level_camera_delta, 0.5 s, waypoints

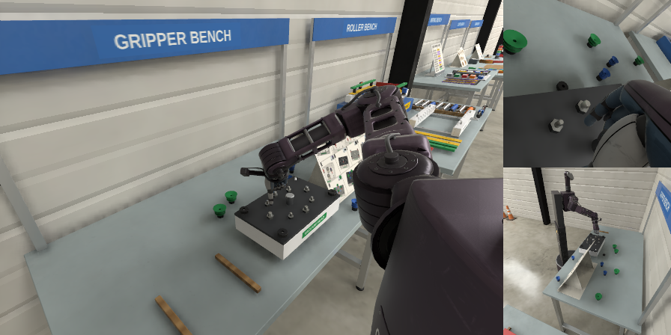R 51 469 687, 0 100 0, 15 0 99, 33, tips 13 8 104, 13 70 106, 5 36 62, -8 34 56, -18 33 50. Base. Camera 635, -1 47 88, 100 3 0

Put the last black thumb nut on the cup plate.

R499500500500500500501t500500500i500501500m500500500r500500500l500500500 B564391430
